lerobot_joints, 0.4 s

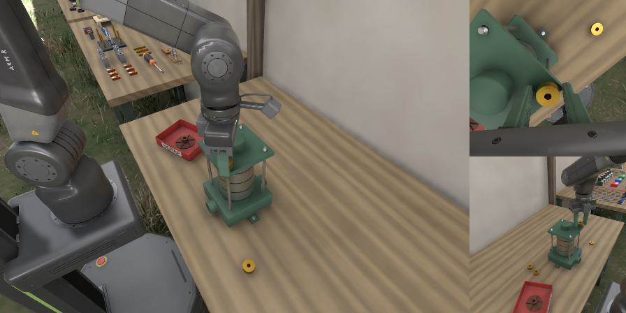R joints 26 19 100 0 61 12, 373 -227 216, 0 0 -100, -62 -79 0, 37. Torso joints 433. Camera 206 -574 604, 34 63 -70, 86 -51 -4
{"j1.pos": 26.3, "j2.pos": 18.5, "j3.pos": 100.2, "j4.pos": 0.1, "j5.pos": 61.3, "j6.pos": 11.7, "grip.pos": 33, "t1.pos": 432.8}

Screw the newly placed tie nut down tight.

{"j1.pos": 26.3, "j2.pos": 18.6, "j3.pos": 100.2, "j4.pos": 0.0, "j5.pos": 61.4, "j6.pos": -43.9, "grip.pos": 33, "t1.pos": 432.8}
